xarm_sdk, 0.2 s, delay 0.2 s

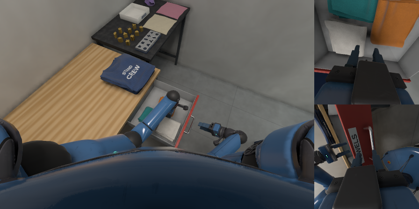R 342 -304 755, 46 70 -55, -26 -49 -83, 34. L 433 -95 766, -1 -3 -100, 89 -45 0, 42. Base. Head 0 63. Camera 93 0 1567, 46 0 -89, 0 -100 0
right.set_servo_cartesian([342.3, -304.2, 755.4, -123.5, -2.6, -31.7])
right.set_gripper_position(306)
left.set_servo_cartesian([433.4, -95.4, 765.9, 179.9, 2.0, 63.0])
left.set_gripper_position(383)
base.move(0.0, 0.0, 0.0)
head.move(0.1, 62.9)

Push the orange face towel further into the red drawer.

right.set_servo_cartesian([342.3, -304.2, 755.2, -123.6, -2.6, -31.7])
left.set_servo_cartesian([454.3, -91.2, 763.4, 177.4, 1.8, 62.9])
left.set_gripper_position(320)
base.move(0.1, 0.0, 0.0)
